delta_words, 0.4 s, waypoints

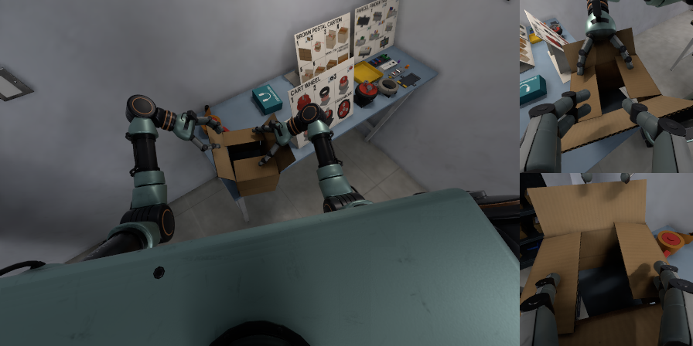R -3 606 411, -77 63 -7, -13 -4 99, 126, tips 0 -76 145, 12 74 146, -12 76 146. L -153 530 396, 78 62 8, -2 14 -99, 44, tips 0 31 145, 12 -31 147, -12 -30 147. Base. Camera 814, 0 90 43, 100 0 0

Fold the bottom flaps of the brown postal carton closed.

R right 1 down 11 near 3 tipaway 1 ccw 1 tipright 1 close 7t500502500i500500500m500495502 L left 59 down 6 near 7 tipaway 2 cw 1 tipright 13 close 1i500501500m500500500 B500500500
